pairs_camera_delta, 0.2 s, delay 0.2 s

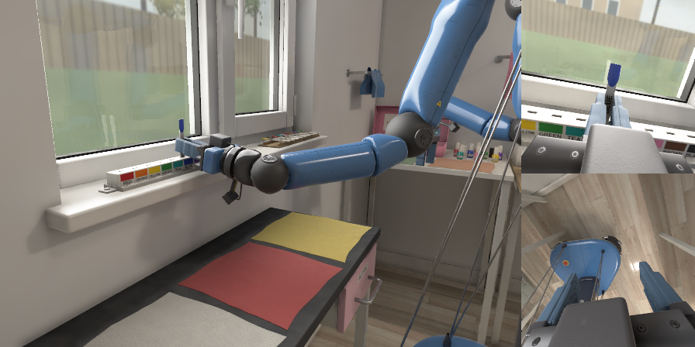R 606 -46 1341, -5 98 20, 69 -11 72, 87. L -171 -63 813, -85 -29 44, 50 -20 84, 11. Base. Camera 1163, 0 -97 -23

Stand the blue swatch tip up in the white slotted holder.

R: position x=+0 y=+0 z=+0 | L: position x=+0 y=+9 z=+2 rotation rx=+0.0 ry=+0.0 rz=-0.1 grip=-2 | base forward=+0 left=+0 turn_left=+0.0
